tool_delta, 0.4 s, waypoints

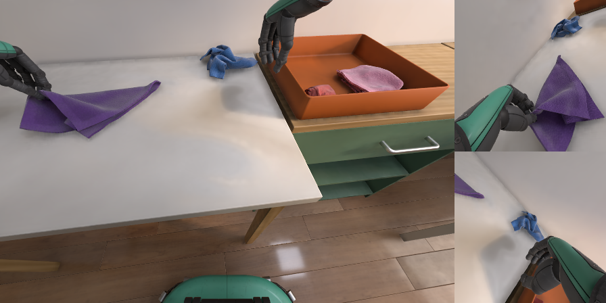R 104 179 390, 1 100 -1, -37 1 93, 30, tips 15 24 124, 21 69 125, 4 69 125, -12 70 121, -28 72 109. L -426 216 325, 3 100 7, -24 7 -97, 0, tips 15 -42 125, 22 -57 125, 5 -54 126, -13 -49 122, -28 -51 110. Base. Head 0 32. Camera 1086, 0 80 59, 100 0 0

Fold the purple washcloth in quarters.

R500500500500500500499t500500500i500500500m500500500r500500500l500500500 L476508503500500500500t504465481i498518492m500513494l500500500 B500500500
